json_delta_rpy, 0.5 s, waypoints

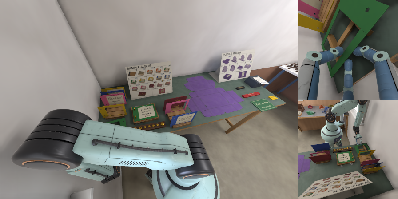R 377 172 29, 77 -34 -54, -50 22 -84, 24, tips 0 -20 146, 17 10 146, -17 10 146. Base. Head -43 50. Camera 27 157 731, 47 -45 -76, -69 -73 0

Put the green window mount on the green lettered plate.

{"arm": {"position": {"x": -27.5, "y": 12.0, "z": 20.6}, "rotation": {"roll": 0.1, "pitch": 0.1, "yaw": -0.5}, "thumb": {"thumb_x": 0.0, "thumb_y": 0.7, "thumb_z": -0.6}, "index": {"index_x": 0.4, "index_y": 0.1, "index_z": -0.2}, "middle": {"middle_x": 0.5, "middle_y": -0.5, "middle_z": 0.6}}, "base": {"forward": 0.5, "left": 0.0, "turn_left": 0.0}, "head": {"pan": 0.1, "tilt": 0.0}}
